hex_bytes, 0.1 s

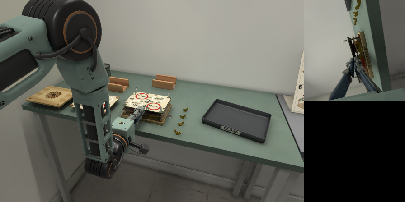R -41 422 639, 31 3 95, -1 100 -3, 2. Base. Camera 478, 1 51 86, 100 -1 0

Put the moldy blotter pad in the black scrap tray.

8007CB800800800800FFA800800800
